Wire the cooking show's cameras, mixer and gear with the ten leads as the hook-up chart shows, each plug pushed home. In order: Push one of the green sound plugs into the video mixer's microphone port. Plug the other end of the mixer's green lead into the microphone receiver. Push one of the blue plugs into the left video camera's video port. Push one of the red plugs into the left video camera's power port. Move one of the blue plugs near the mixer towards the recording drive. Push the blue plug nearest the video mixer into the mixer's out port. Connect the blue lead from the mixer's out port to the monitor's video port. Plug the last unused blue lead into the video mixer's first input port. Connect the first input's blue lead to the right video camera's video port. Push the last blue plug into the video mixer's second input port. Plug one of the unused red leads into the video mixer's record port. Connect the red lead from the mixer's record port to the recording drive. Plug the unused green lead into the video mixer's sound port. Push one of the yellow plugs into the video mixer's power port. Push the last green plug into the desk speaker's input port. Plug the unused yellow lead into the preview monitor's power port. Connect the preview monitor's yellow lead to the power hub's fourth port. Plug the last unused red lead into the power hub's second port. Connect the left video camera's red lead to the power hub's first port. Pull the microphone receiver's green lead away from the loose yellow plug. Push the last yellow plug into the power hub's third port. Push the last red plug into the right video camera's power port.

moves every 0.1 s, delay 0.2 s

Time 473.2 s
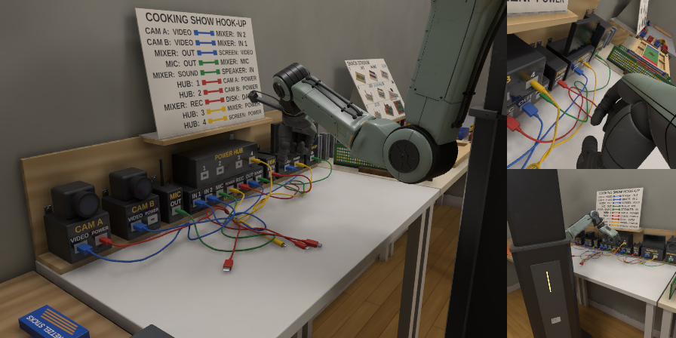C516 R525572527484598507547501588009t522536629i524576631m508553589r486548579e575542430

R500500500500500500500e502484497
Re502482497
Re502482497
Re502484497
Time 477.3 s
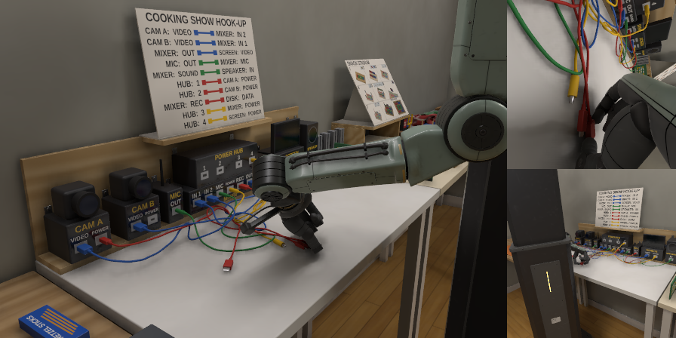C516 R537604467558581505491500600014t522533629i523580631m508553590r486548579e589528415

hold
Ri501495500
Ri500495500
Rt500500498i500496498
Rt502510495i502489494m500500497r500500497
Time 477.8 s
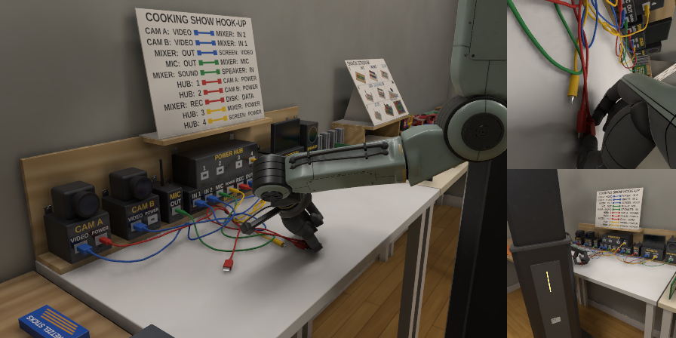C516 R537604467558581505491500600007t522538629i524575631m508553590r486548579e589528415

Rt503519490i504483489m500499496r500500496
Rt503521489i504482489
Rt503523488i502480489m500500496r500500497
Rt504522489m500500496r500500497
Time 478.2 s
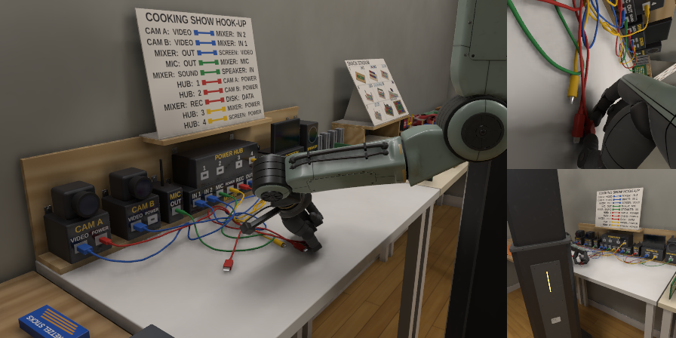C516 R537604467558581505491500600003t522540627i528570629m508552586r486548576e589528415

Rm500500496r500500497
Rm500500496r500501497
Rt504522487m500500496r500501497
R500499500
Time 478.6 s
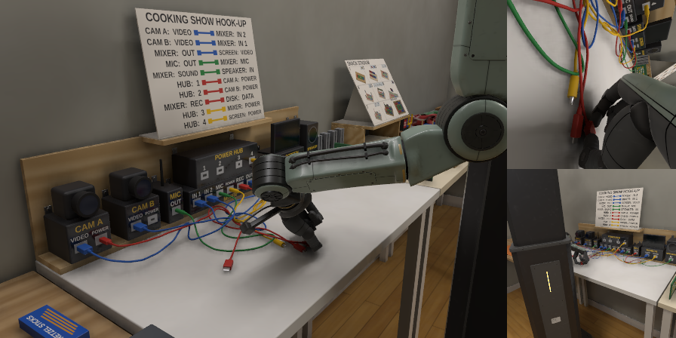C516 R537604467558581505491500600002t521540628i526571630m508552582r487548573e589528415

R500497501500499500500m500501497r500501497
R500494502
R501492504500498500500
R501491505500496500500t505522487i503479487m500501499r500502499
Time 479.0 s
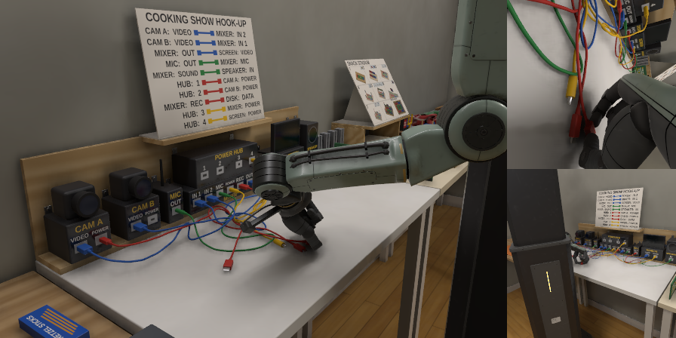C516 R537603467558581506490500599002t521540628i526571630m508553577r486550569e589528415

hold
R500498501
hold
hold
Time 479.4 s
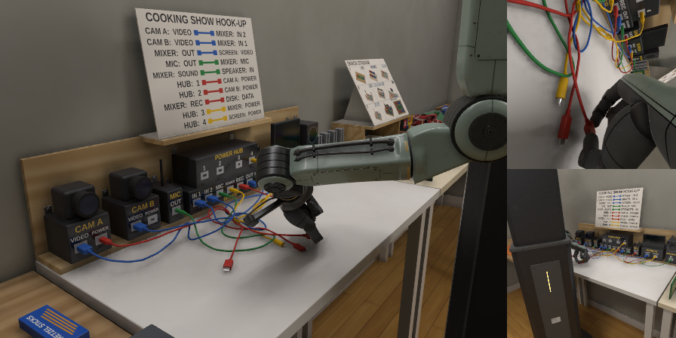C516 R537601469558581508487500599003t522540628i525571630m508554576r486552568e592528415

hold
hold
hold
hold
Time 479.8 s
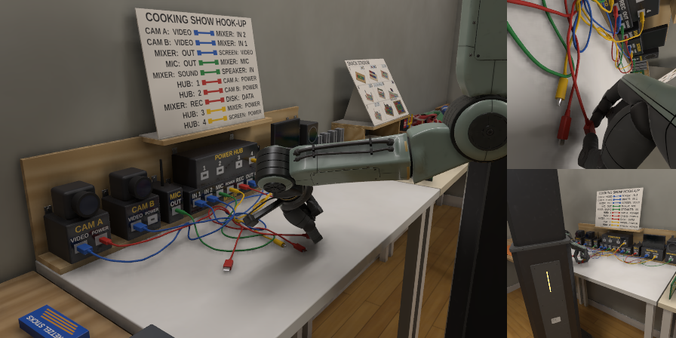C516 R537600469558581508487500599003t523540628i525571630m508554576r486552568e592528414

hold
hold
hold
hold
hold
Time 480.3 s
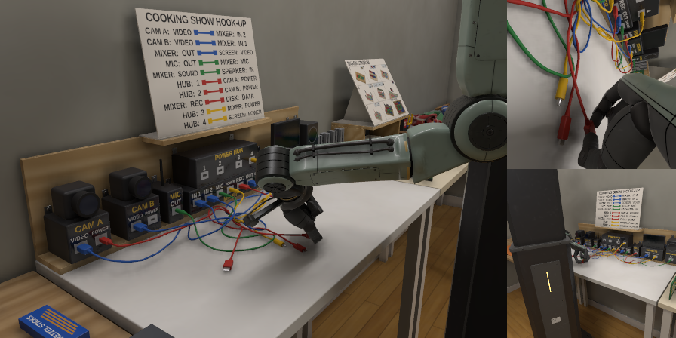C516 R537600469558581508487500599003t523541628i525571630m508554576r486552568e592528415

hold
hold
hold
hold
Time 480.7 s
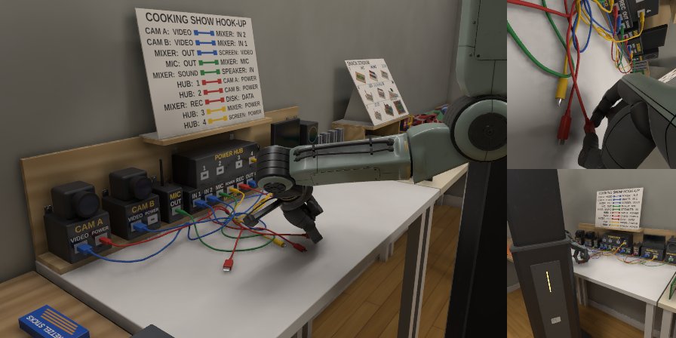C516 R537600469558581508487500599002t523541628i525571630m508554576r486552568e592528415

hold
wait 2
R499500506500497500500
R498500514500494500500
R498500522500490501500
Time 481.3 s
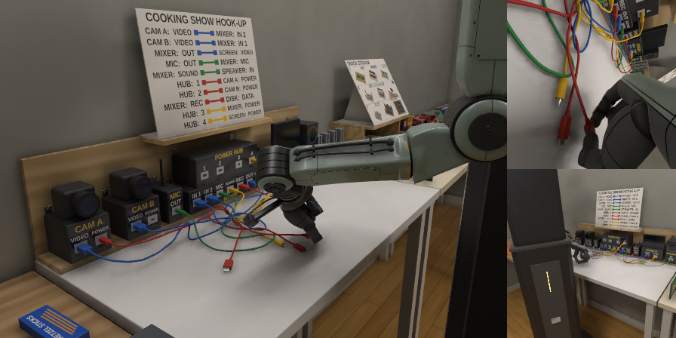C516 R537600469558581508487500599002t523541627i525571630m508554576r486552568e592528415

R498500528501486501500
R499500530501482501500
R500500531500478502500
R501500530500477502500
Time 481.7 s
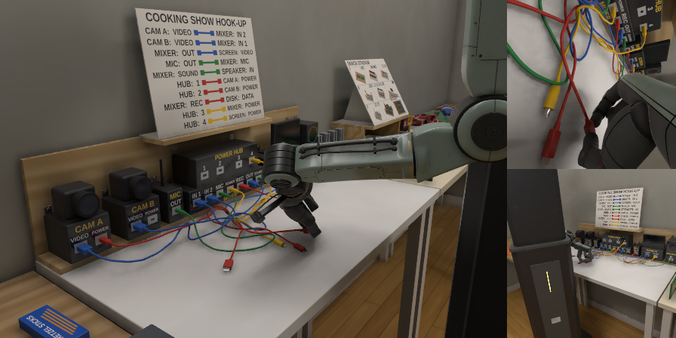C516 R536601478556581516472500596002t523541627i525571630m508554576r486552568e594528413

R501500529500477502500
R500500526500476502500
R500500521501477501500
R499500514502479500500
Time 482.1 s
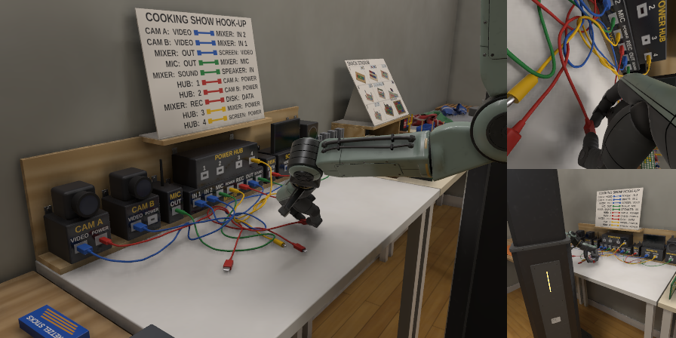C516 R536601493547583532442501582002t523541628i525571630m508554576r486552568e599527407

R499500510503480500500
R500501508503482500500
R500500506502485500500
R500500505502488500500
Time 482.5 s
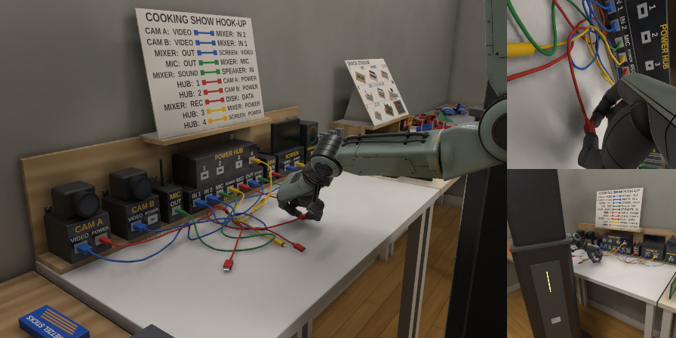C516 R535601500534582546419501559002t523541628i525571630m508554576r486552568e600526401

R500501506502489500500
R499501505501488499500
R499500505501489499500
R500501505501490500500
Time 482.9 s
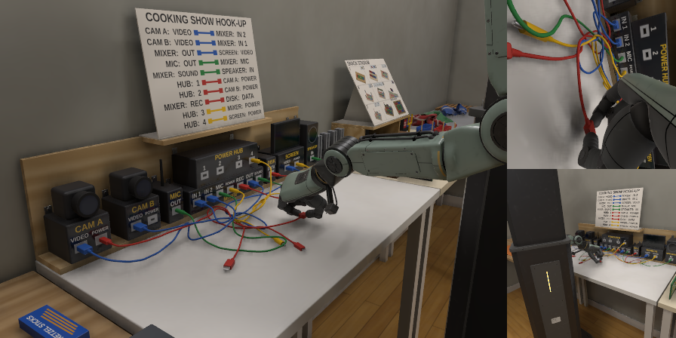C516 R534601503524580555409500541003t523541628i525571630m508554576r486552568e599526398

R500501505501489500500
R500500505501489500500
R499500505501489500500
R499501505502488500500
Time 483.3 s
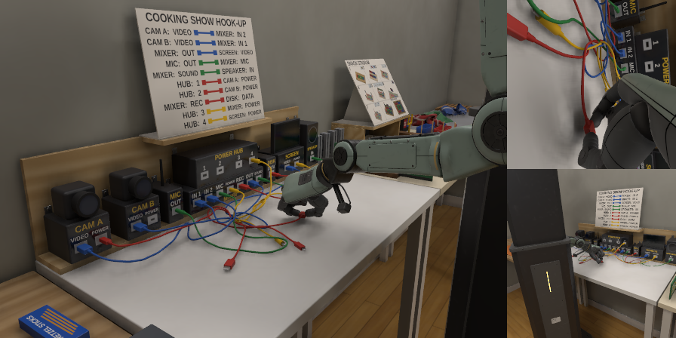C516 R534602506515579559403500525003t523541628i525571630m508554576r486552568e596526398

R499501506502488500500
R500503505501490500500
R500505504501491500500
R499506503501494500500
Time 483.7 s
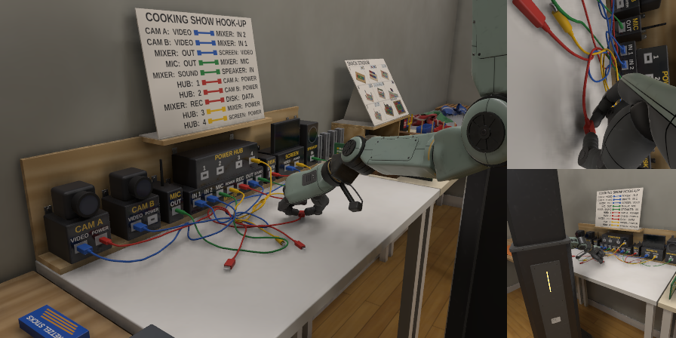C516 R533602508504577563400499508003t523541628i525571630m508554576r486552568e593527399

R500505501
R500504499
R500501500
hold
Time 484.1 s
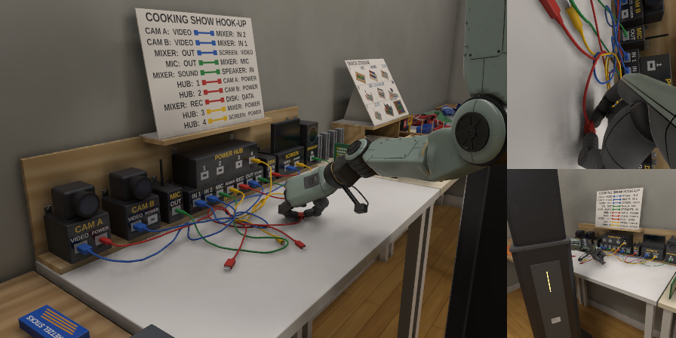C516 R532604510499577564400499499003t523541628i525571630m508554576r486552568e591527401

hold
Rt503515492i503485491
Rt501505498i501495498
Rt500499500i499500500
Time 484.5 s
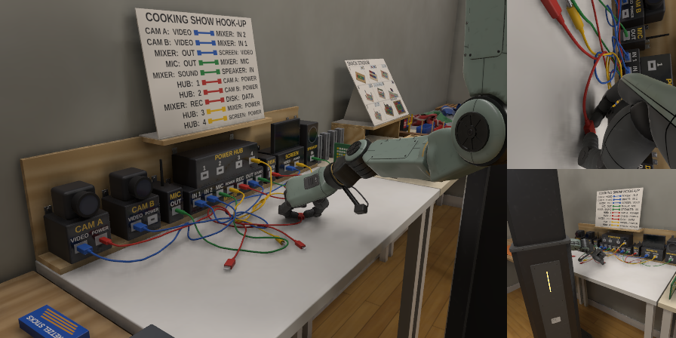C516 R532604510499577564400499499003t523541628i525571630m508554576r486552568e591527401

Ri497501500
Rt500499500i499501500
R500501500i499501500
Rt500497500i499504500
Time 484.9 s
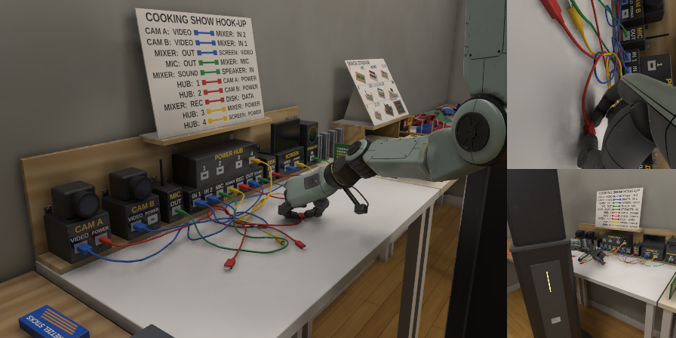C516 R532604509499577564400499499005t523539628i525572630m508554576r486552568e591527401

Rt500493500i499508500m500499504r500498504
Rt500492500i499509500m500498508r500499506
Rt500496500i499508500m500498509r500499506
Rt500500501m500500507r500499506
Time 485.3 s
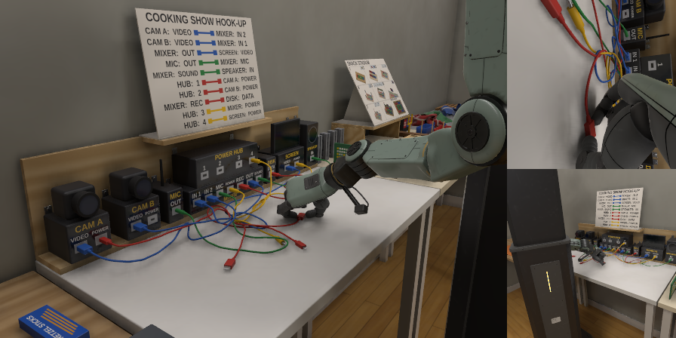C516 R533604509499577564400499499012t523534628i524577630m508553578r486551570e591527401

Rm500501505r500498505
Ri500498500m500501504r500498505
Rt500506498i500494498m500500501r500499502
Rt501512495i502488495m500500497r500500497
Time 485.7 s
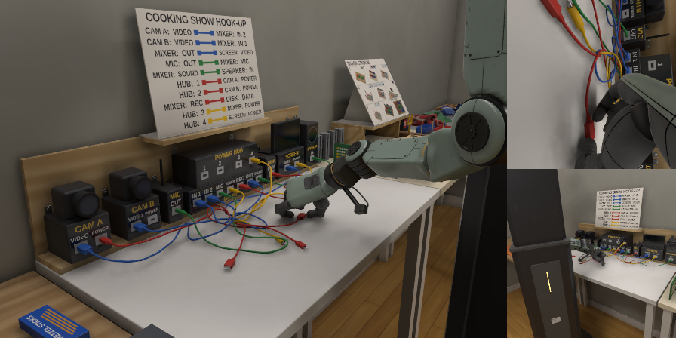C516 R532604509499577564400499499017t522532629i523583630m508553588r487549577e591527401

Rt502517493i503485494
Rt501511496i502490497m500500496
Rt500505499i500496500m500500496r500500497
Rt500500501i500500501m500500496r500500497
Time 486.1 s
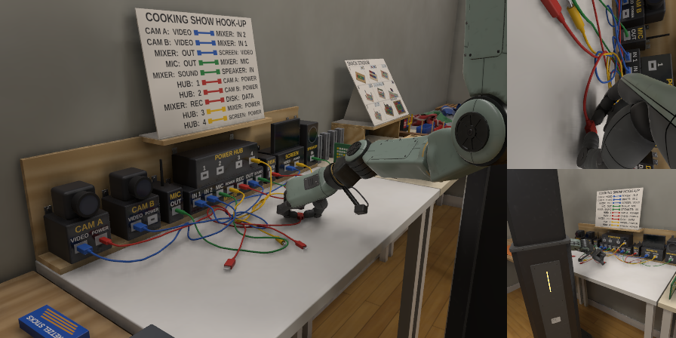C516 R532604509499577564400499499003t523541626i525574627m508553586r487549575e591527401

Rt500496501i499503502m500500496r500501497
Rt500495502i499504502m500500496r500501497
Rt500499501i500500501r500501498
Rt500496501i500501501m500500501r500501500
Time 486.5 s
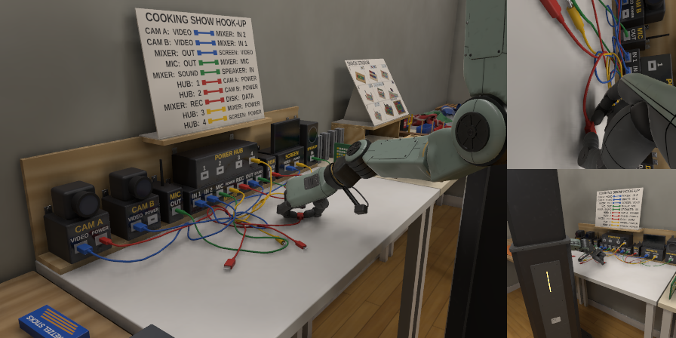C516 R532604509499577564400499499006t523540627i524576629m508553580r486549572e591527401

Ri500501500m500500504r500500503
R500499500t500498500i500499500m500500505
R500496500i500499500m500500504r500499504
R500491500499501500500t500499500i500501500m500500505r500499505
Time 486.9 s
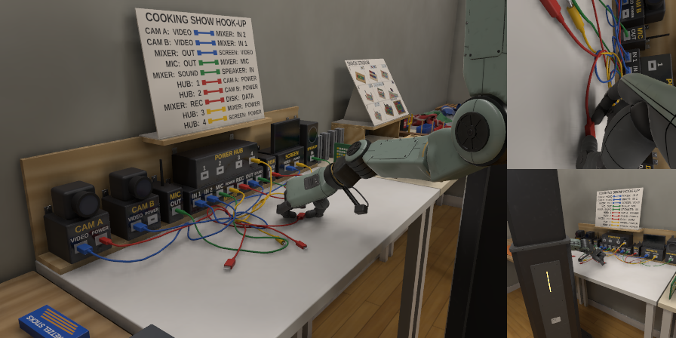C516 R532604509499577564400499499010t523536628i524577630m508553582r486550573e591527401

R500487500497506500500t499498501i499503501m500500506r500499506
R501486499494511500500
R501489499493514500500t500499500
R501494500493516501500
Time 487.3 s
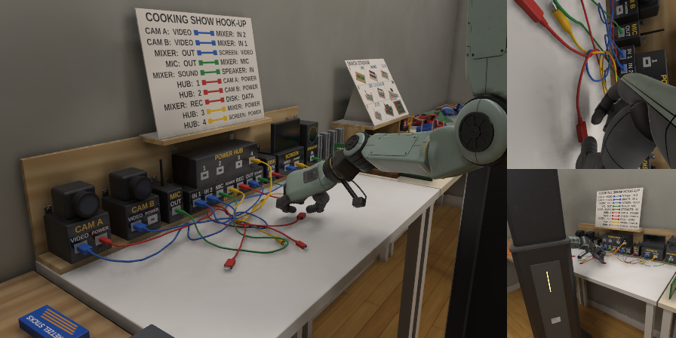C516 R533600509503579561400499505012t522534629i523579630m508552588r487549579e591527400

R501496500493516502500
R501496500492516502500
R501497500492517502500
R501497501494518503500
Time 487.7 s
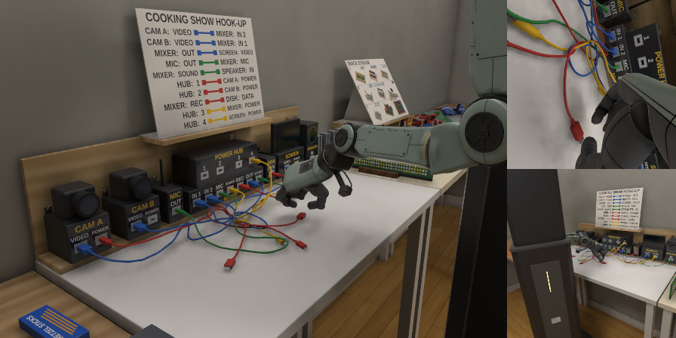C516 R534598509514586550404500529013t522534628i523579631m508553589r487549580e593527400

R500498500494518503500
R500498499494518503500
R501498499494520504500
R501499499493522505500
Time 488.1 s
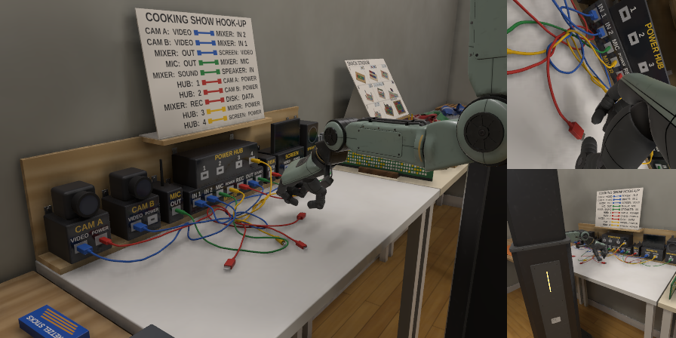C516 R535597508522591535416500554013t522534628i523579631m508553589r487549580e593527403

R500499500494523505500
R500499500494524506500
R501499499494526508500
R501498499495528508500
